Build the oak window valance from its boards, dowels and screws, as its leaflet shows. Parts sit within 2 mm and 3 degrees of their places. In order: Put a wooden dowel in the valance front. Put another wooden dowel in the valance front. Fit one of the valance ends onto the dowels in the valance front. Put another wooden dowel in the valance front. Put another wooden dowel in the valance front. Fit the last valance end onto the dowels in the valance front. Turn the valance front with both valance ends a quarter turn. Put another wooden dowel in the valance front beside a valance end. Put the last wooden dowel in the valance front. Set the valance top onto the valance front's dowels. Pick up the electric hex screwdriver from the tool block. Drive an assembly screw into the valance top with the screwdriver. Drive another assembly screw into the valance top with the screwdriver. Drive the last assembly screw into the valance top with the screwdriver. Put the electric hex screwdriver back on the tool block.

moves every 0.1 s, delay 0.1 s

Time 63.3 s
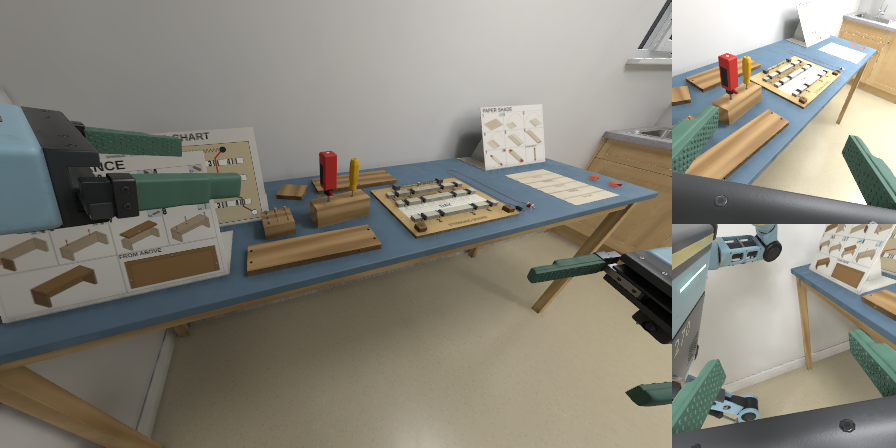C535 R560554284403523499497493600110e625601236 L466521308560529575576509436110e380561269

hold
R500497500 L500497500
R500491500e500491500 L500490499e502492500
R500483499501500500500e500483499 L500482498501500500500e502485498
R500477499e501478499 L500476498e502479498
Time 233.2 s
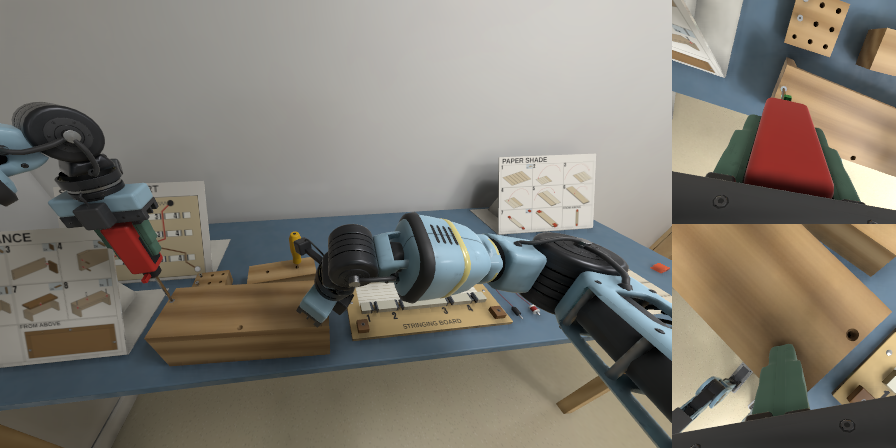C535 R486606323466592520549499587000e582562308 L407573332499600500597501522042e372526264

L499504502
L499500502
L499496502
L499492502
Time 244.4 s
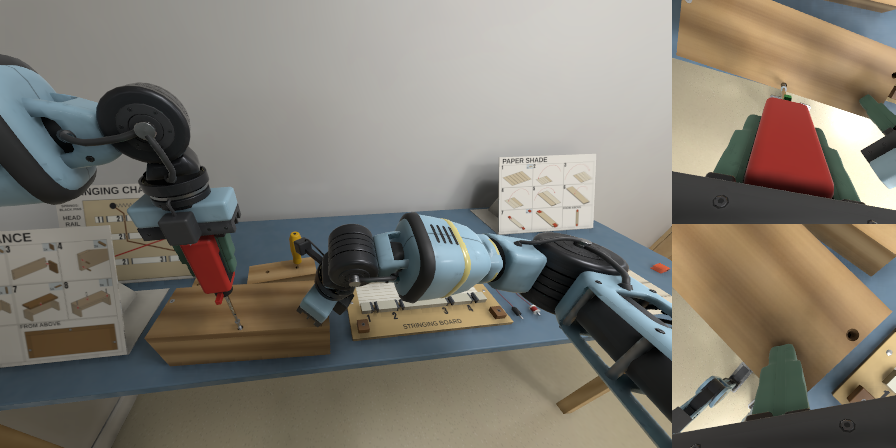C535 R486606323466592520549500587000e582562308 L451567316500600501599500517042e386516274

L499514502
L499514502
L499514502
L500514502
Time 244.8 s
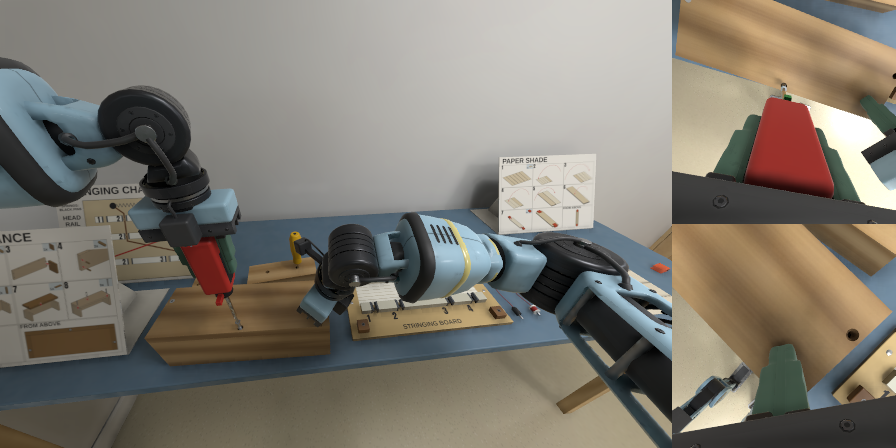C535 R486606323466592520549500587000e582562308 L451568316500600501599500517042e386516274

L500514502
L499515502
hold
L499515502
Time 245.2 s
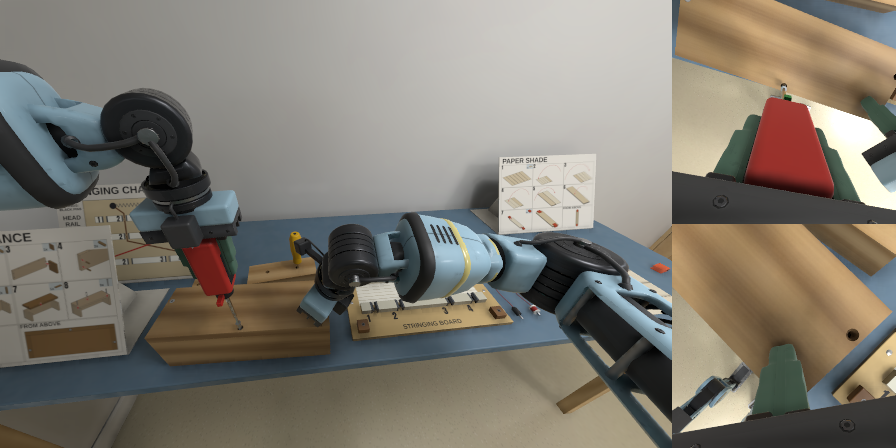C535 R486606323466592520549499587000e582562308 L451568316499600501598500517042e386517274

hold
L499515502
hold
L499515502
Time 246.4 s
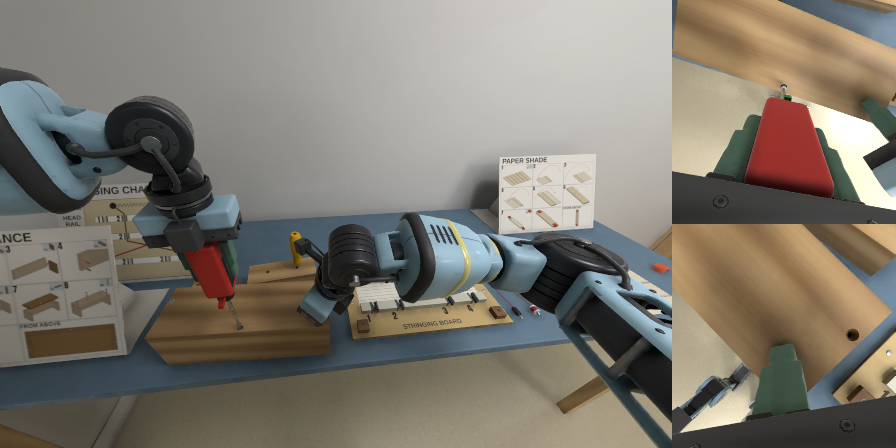C535 R486606323466592520549499587000e582562308 L451570316500600500598500518042e386517275

L500515502
hold
L500515502
L499515502
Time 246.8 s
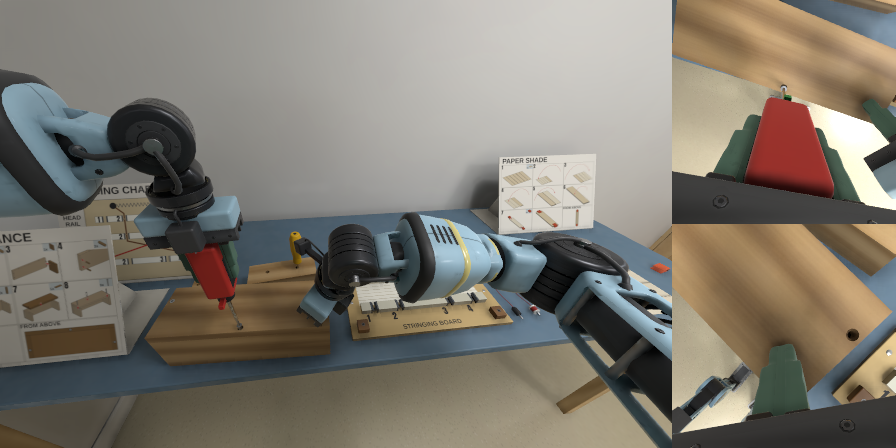C535 R486606323466592520549499587000e582562308 L451571316499600500598501519042e386517275

L499515502
hold
L500515502
L500515502
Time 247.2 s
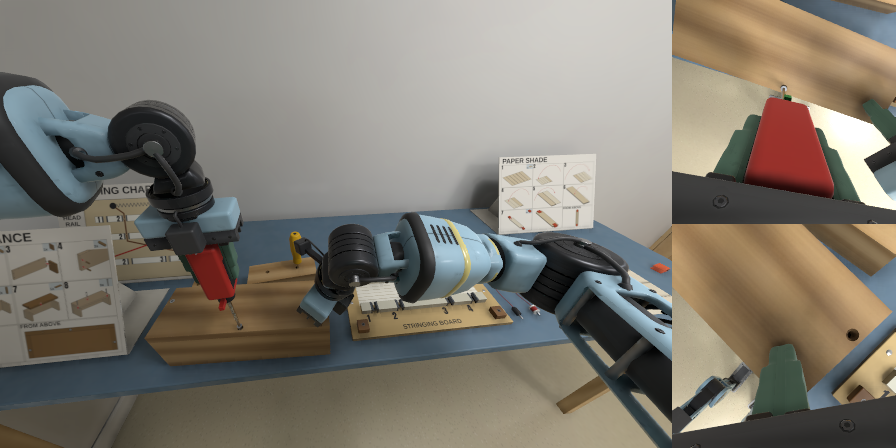C535 R486606323466592520549499587000e582562308 L451571316500600500598500519042e386518275

L499515502
L499515502
hold
L500515502
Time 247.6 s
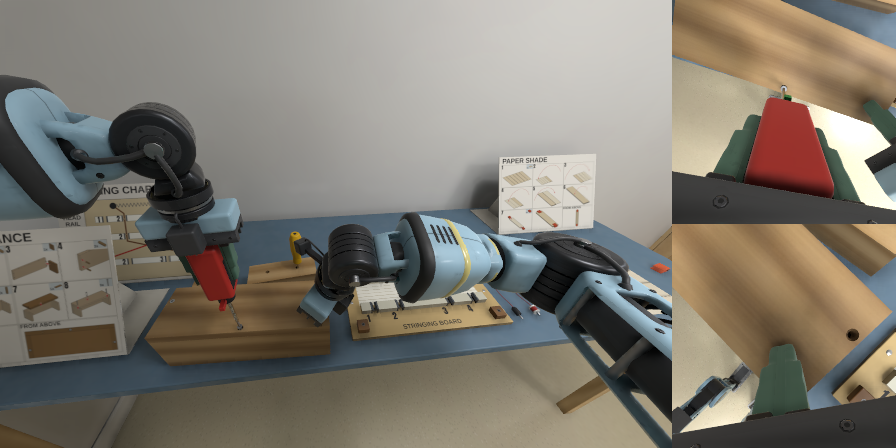C535 R486606323466592520549499587000e582562308 L451572316500600500598500519042e386518275

L500515502
L500515502
L499515502
L499515502
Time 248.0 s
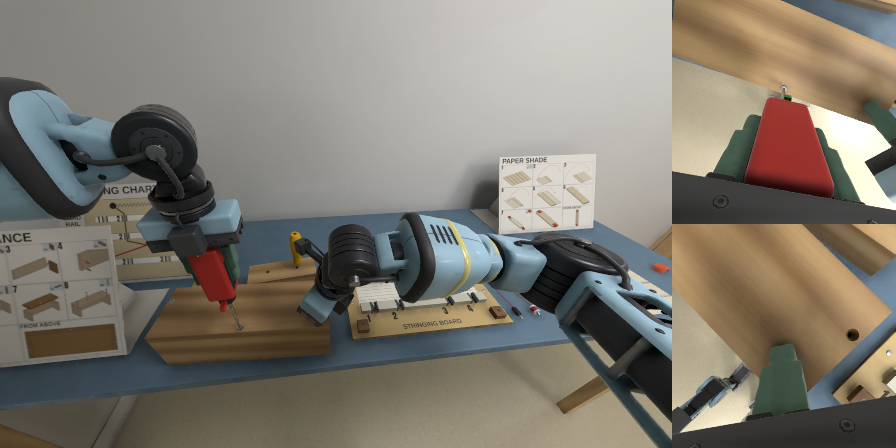C535 R486606323466592520549499587000e582562308 L451572316499600500598500519042e386518275

L499515502
L500515502
L500515502
L500515502
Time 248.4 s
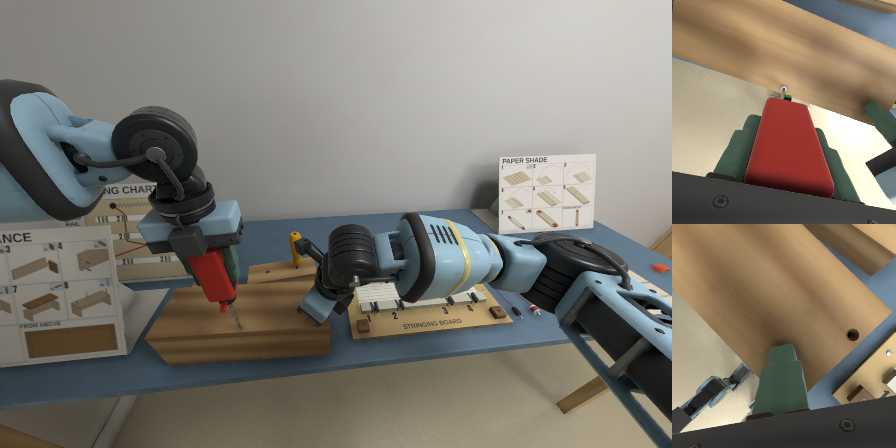C535 R486606323466592520549499587000e582562308 L451573316499600500598500519042e386518275

L499515502
L499516502
hold
hold
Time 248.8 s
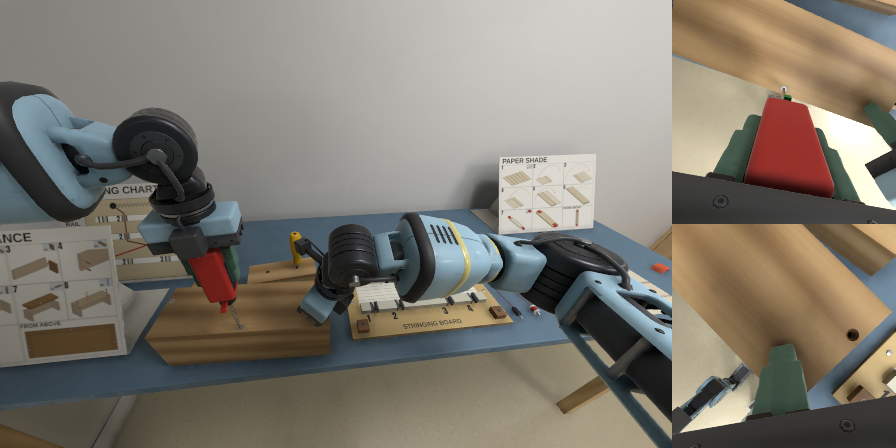C535 R486606323466592520549499587000e582562308 L451573316500600500598500521042e386519275

L500516502500506500500
hold
hold
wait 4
L499515502500502500500
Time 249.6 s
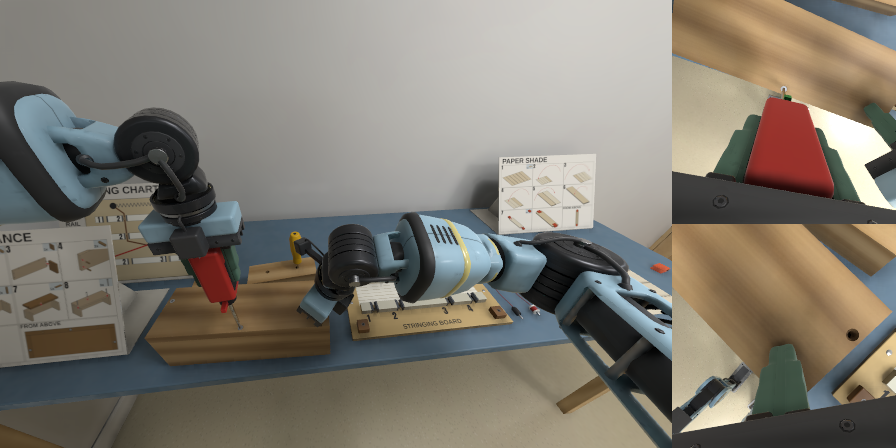C535 R486606323466592520549499587000e582562308 L451573316499600500598501521042e386519275

L499514502500499500500
L499511502500499499500
L499507502
L499503502
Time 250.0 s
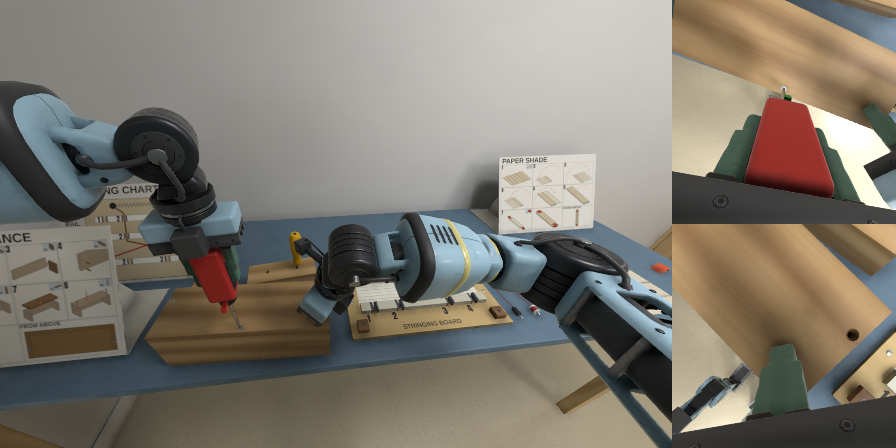C535 R486606323466592520549500587000e582562308 L451573316499600500597501523042e386518275

L500499502
L500495501500500500500
L500492501
L500494501
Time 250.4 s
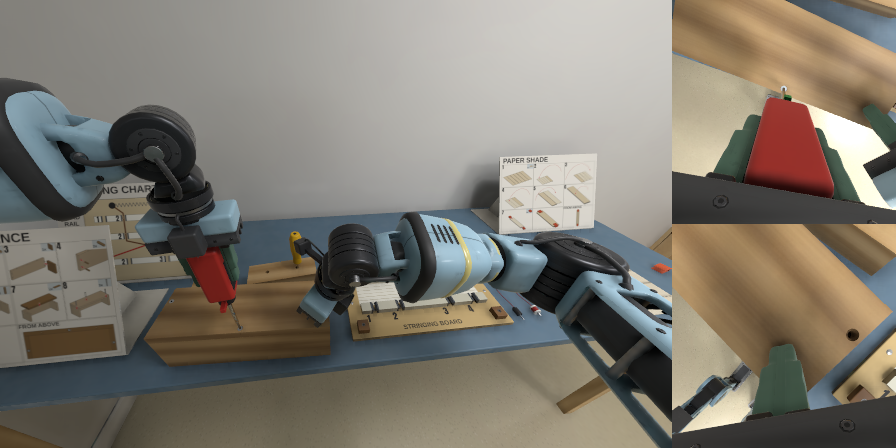C535 R487606323466592520549500587000e582562308 L451571315500600500597500523042e386518274

hold
hold
hold
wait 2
L499502502
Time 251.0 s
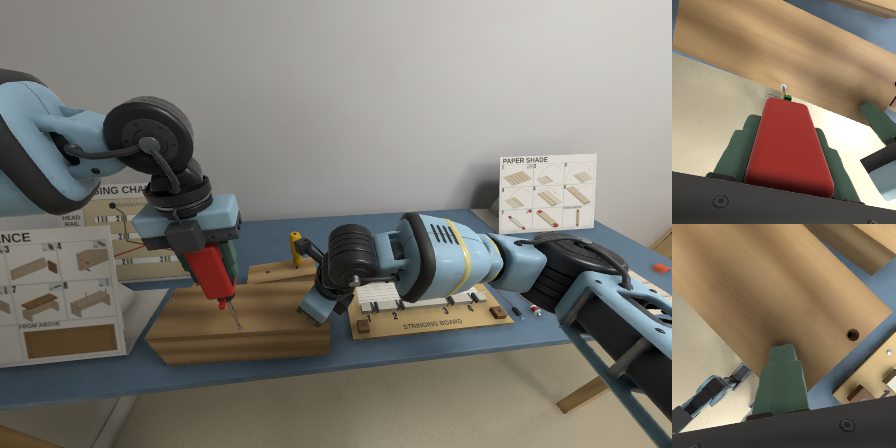C535 R487606323466592520549500587000e582562308 L451570315500600500597500523042e386517274

hold
hold
hold
L497494510
L494488521501501499500
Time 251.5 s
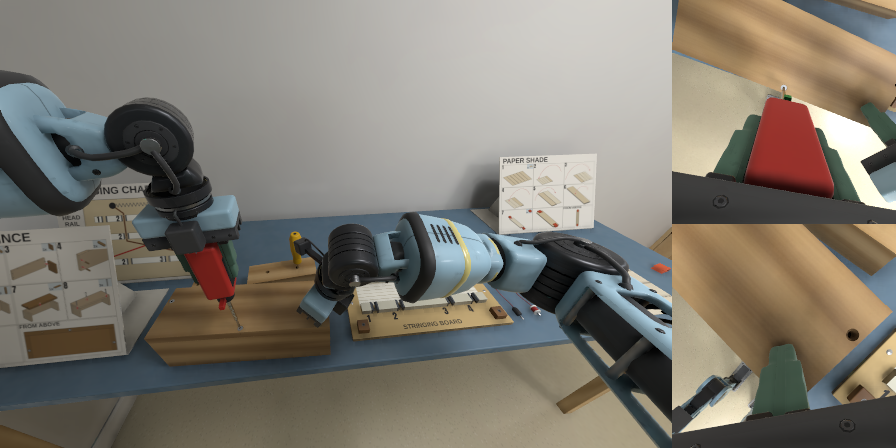C535 R487606323466592520549500587000e582562308 L451571316500600500597500523042e386518274

L490489533503501499500
L485493543504501499500
L481496547504501499500e507503507
L479498547504501499500e508502507
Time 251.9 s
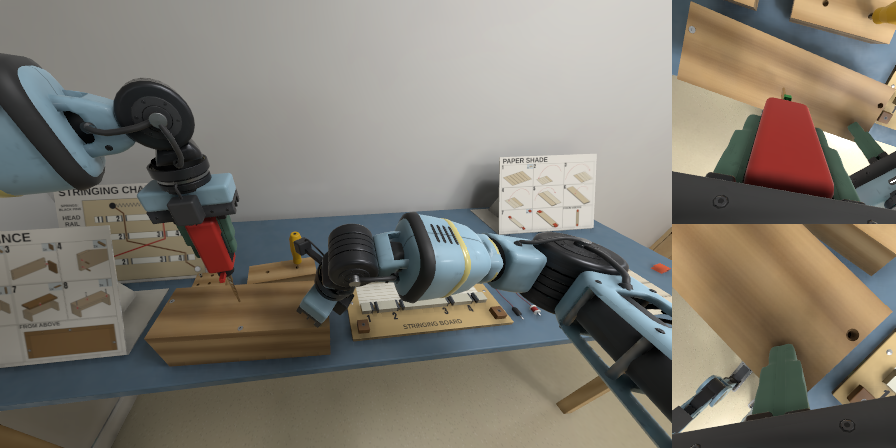C535 R487606323466592520549500587000e582562308 L447566329501600504598498522042e388518276

L475500545504501500500
L471503542503500500500
L467506539
L465510535
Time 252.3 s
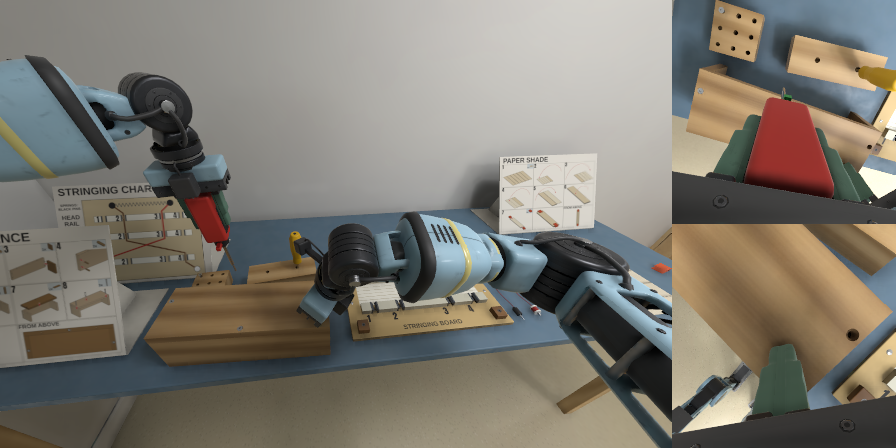C535 R487606323466592519549500587000e582562308 L436566347502600509598497520042e391520280

L462514530499500501500
L460517525
L459520520497499501500
L458523515496499502500
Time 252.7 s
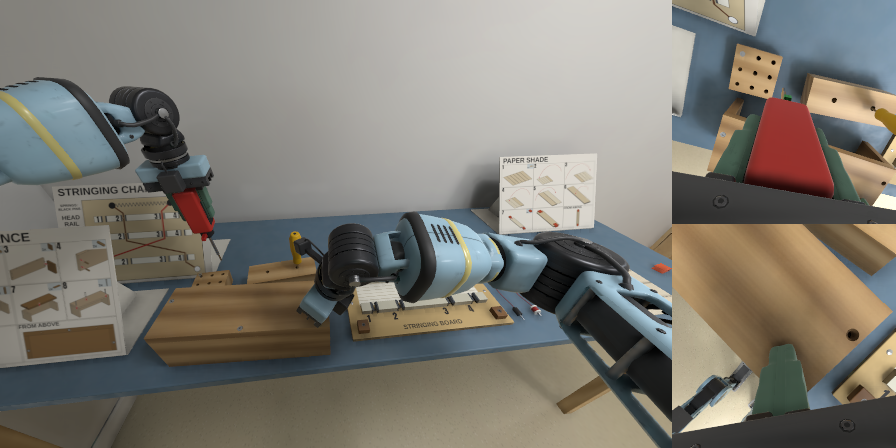C535 R487606323466592519549500587000e582562308 L418572361501600507598497521042e395527285

L462524511496499502500
L468523508496499501500
L479520505
L488517503498500500500
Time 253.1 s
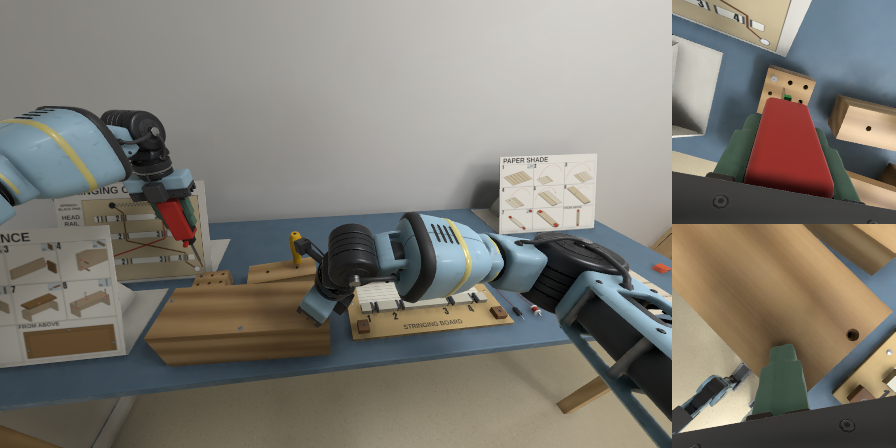C535 R487606323466592519549500587000e582562308 L402582365499600501597501522042e398534288

L494509502
hold
L500500501
hold
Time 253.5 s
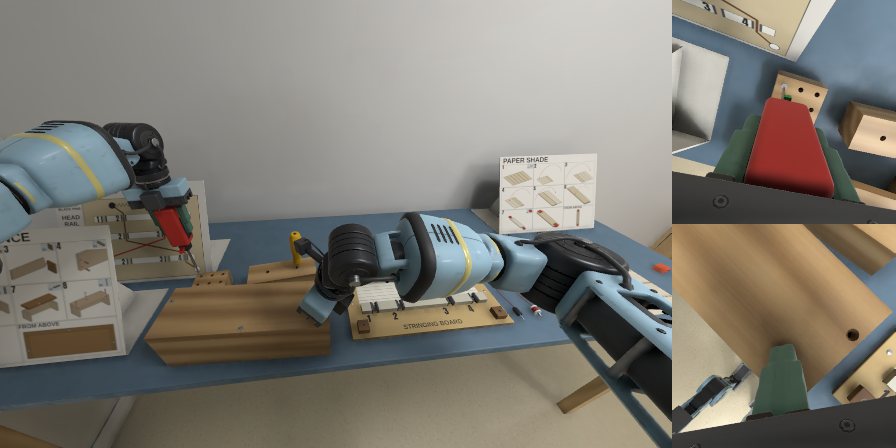C535 R487606323466592519549500587000e582562308 L400585365499600499598501522042e399535289

L500501501
L500504502
L501506502
L501506502500500501500
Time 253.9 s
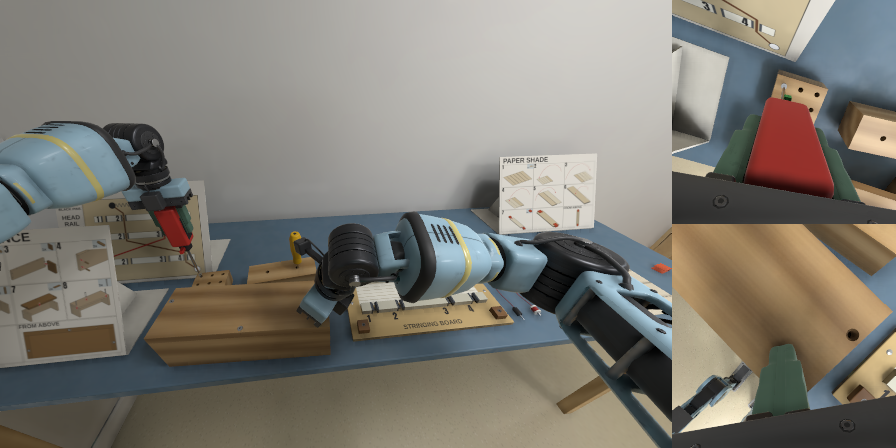C535 R487606323466592520549500587000e582562308 L400586366499600499598501522042e399536289

L500505502
L499506501
L499506501
L499507501
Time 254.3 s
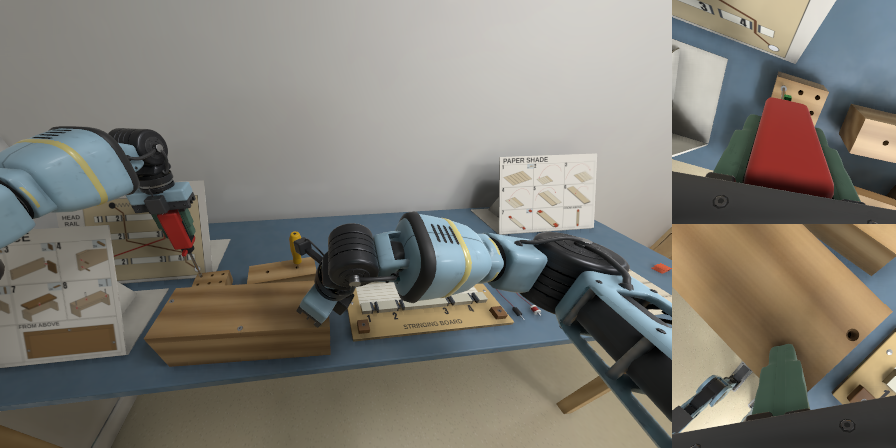C535 R487606323466592520549500587000e582562308 L401588366498600500597502522042e398536289

L500509501
hold
L499506501
L499504501
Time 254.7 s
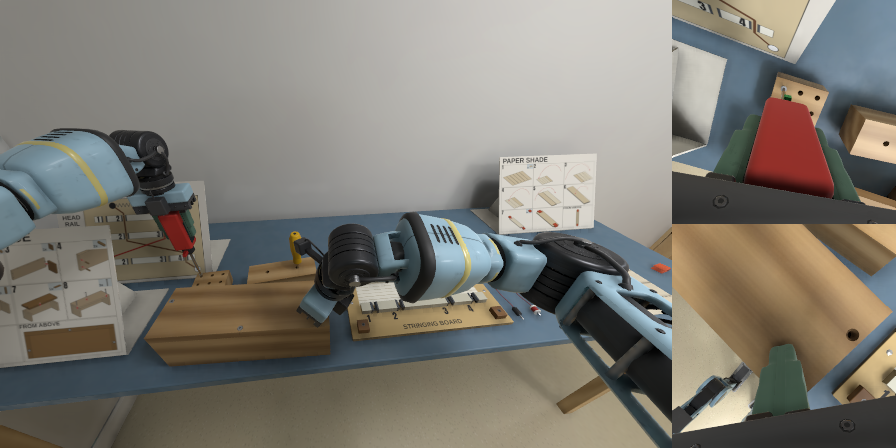C535 R486606323466592520549500587000e582562308 L401589366498600500597502522042e398537289

L499501502
hold
hold
hold
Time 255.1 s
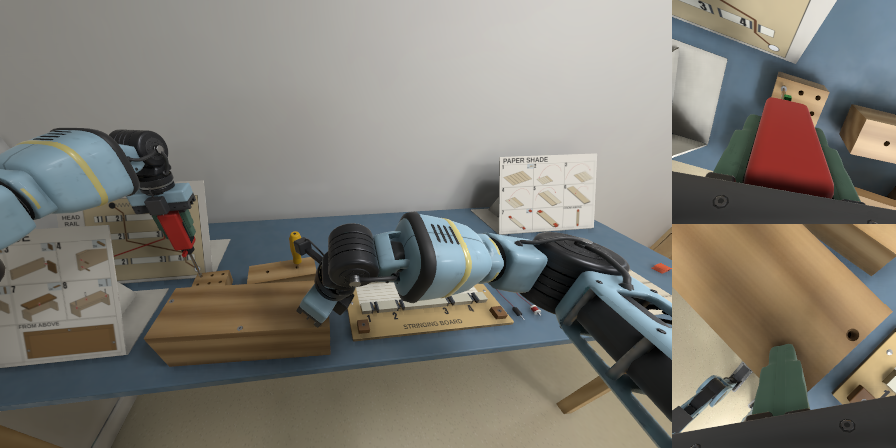C535 R487606323466592520549500587000e582562308 L401588366498600500597502522042e398537289

R500516500 L499499501
L499496501
L500491501
L500487502
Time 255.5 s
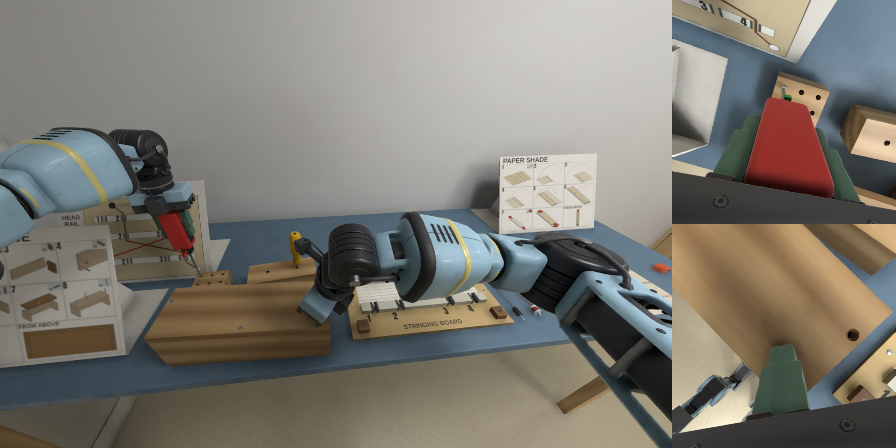C535 R487606323466592519549500587000e582562308 L400588366498600500597502522042e398536289

L500483502
L500481502
L500480501
L500482501
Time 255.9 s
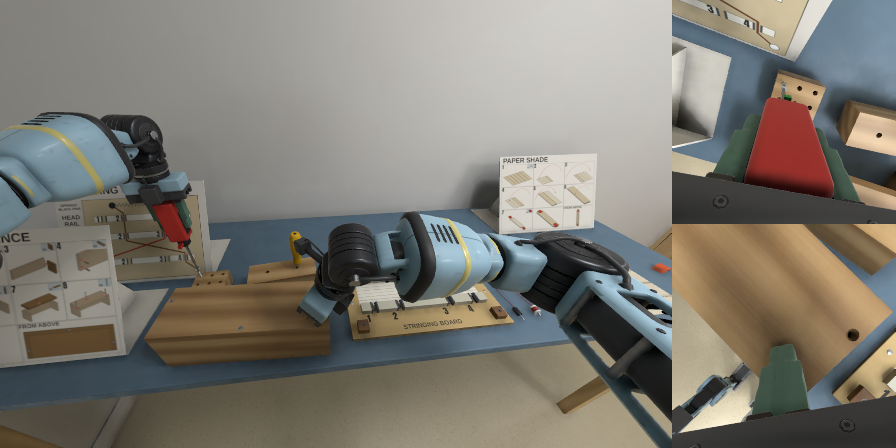C535 R487606323466592519549500587000e582562308 L401581366498600500597502522042e400533289

L500489501
L500497502
hold
hold
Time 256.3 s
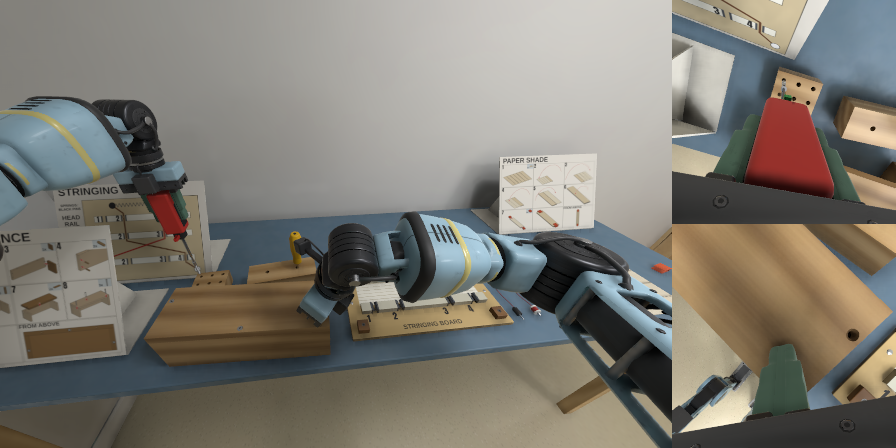C535 R487606323466592519549500587000e582562308 L401575366498600500597502522042e402531290

R497503500499500500500 L506490499
R492491499500501501500 L516480497
R475482498503503504500 L530474492
R459480497504506506500 L541476487
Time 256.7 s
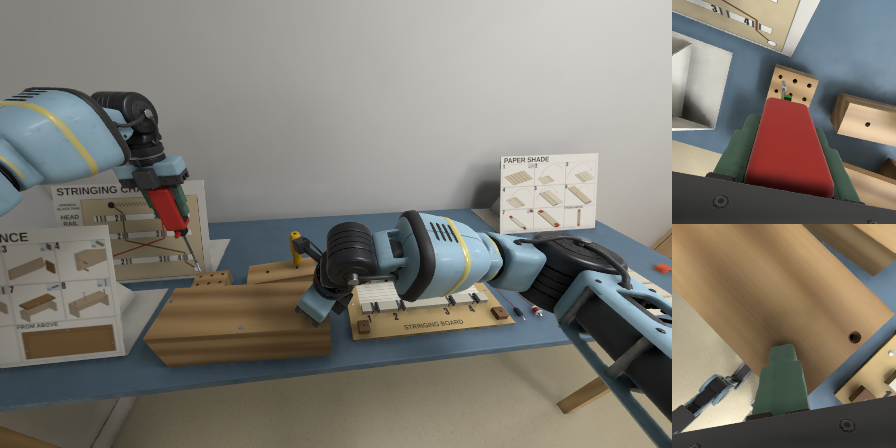C535 R485604322466592519550501587000e581561307 L404571364498600500597502522042e402528288

R449489496504507507500e458496505 L546479485e501482494
R447498497505507507500 L547482486e506483496
R451503498505507507500 L548483486
R456505497504507507500 L549483486500500499500
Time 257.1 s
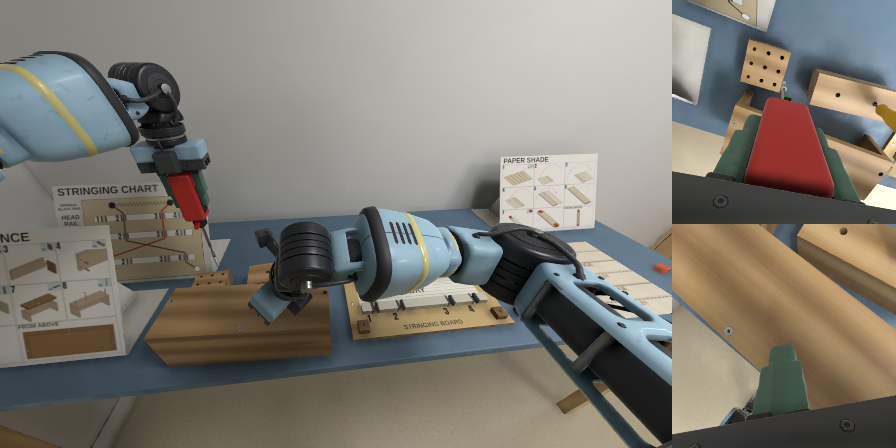C535 R462599321459586530559500581000e559560310 L426561358498600500597502522042e404519286

R468507498503505505500 L549484486
R481510498502503503500 L549487485
R492508499 L550491485
L551496485
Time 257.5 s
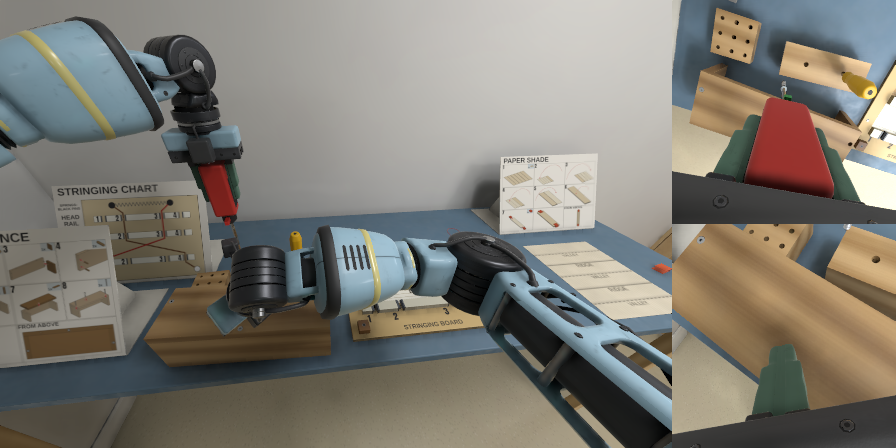C535 R450602320456582536564500577000e551563309 L445554353499600501597501522042e408516287

L552500485
R500501500 L551503485
L550504485
L550504485
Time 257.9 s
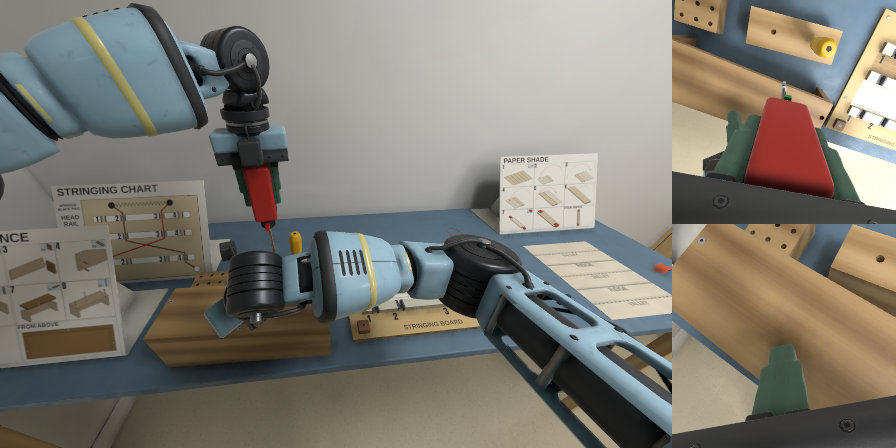C535 R449602320456582536564501577000e550563309 L470554345499600501597501522042e421513289

L547505486e529497503
L542506487e526497502
L530508491
L518511495
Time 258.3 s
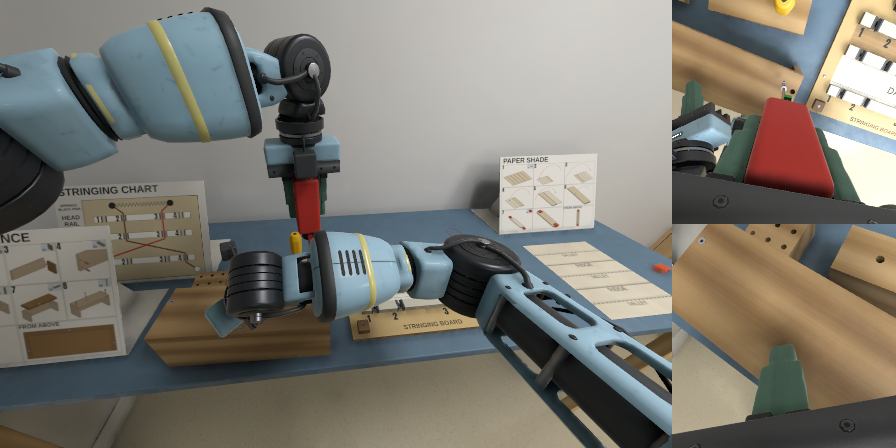C535 R449603321456582536564500577000e550563309 L488557340499600501597501522042e430513290

L507507498
hold
hold
hold
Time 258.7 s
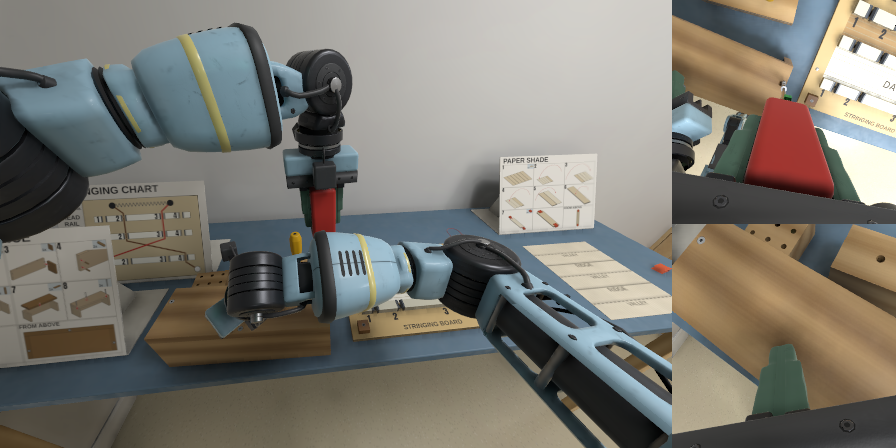C535 R449603321456582536564501577000e550564309 L493560338499600501597500522042e432514291

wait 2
L500499499
L500498498
hold
L500498500
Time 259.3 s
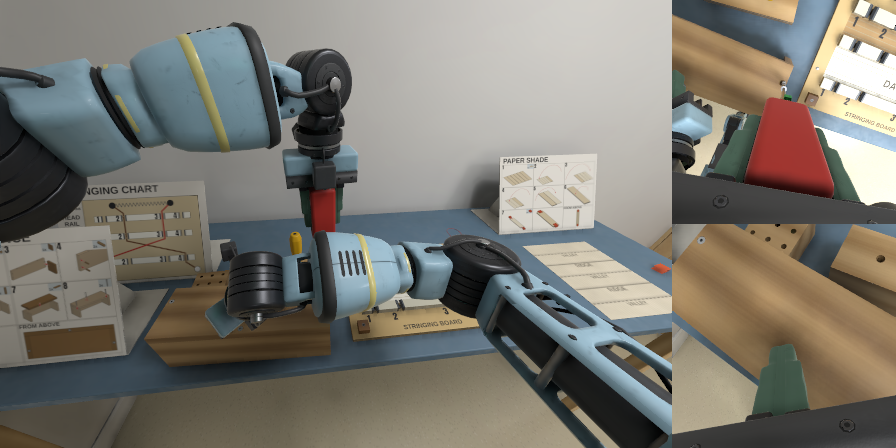C535 R449603321456582536564501577000e550564309 L493560338499600501597500522042e432514291

hold
hold
R501504499 L500500498
R501509498 L499500497
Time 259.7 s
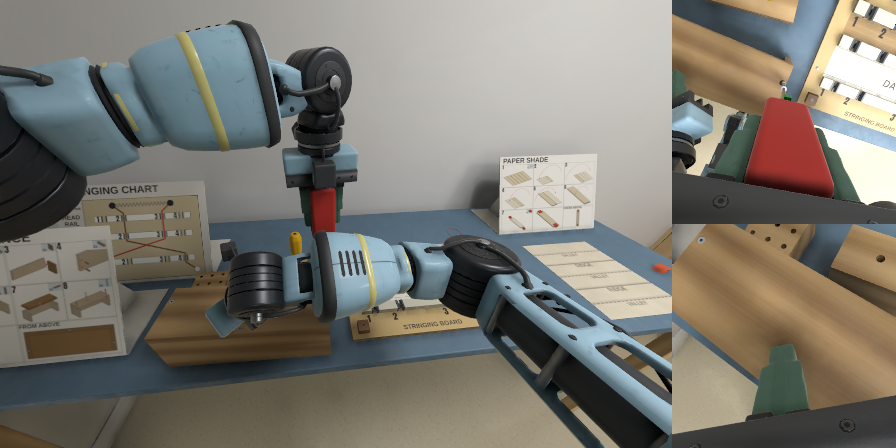C535 R449603321456582536564501577000e550564309 L493559338499600501597500522042e432514291

R500511499 L498500498
R500510499 L499502499
R500509500 L500506500
R500513500500500500500 L500510500
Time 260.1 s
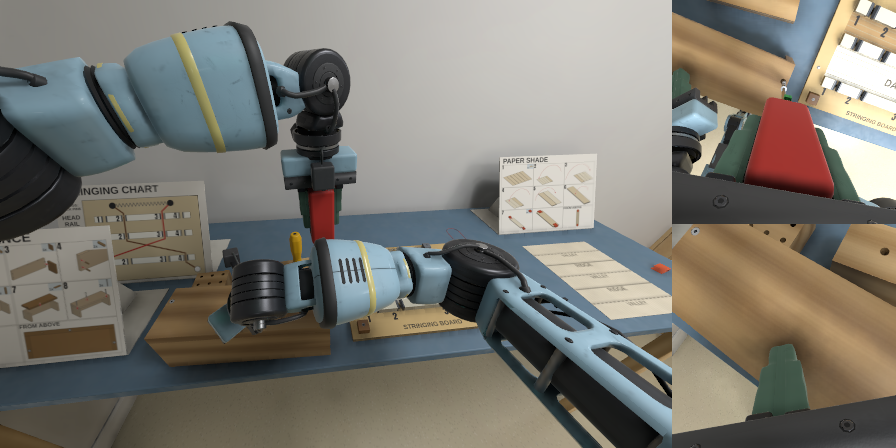C535 R450606321455582537564500577000e551566309 L493560337499600501597500522042e431514291

R500515500 L499511501
R500517500 L499510501
R500518500 L499505501
hold
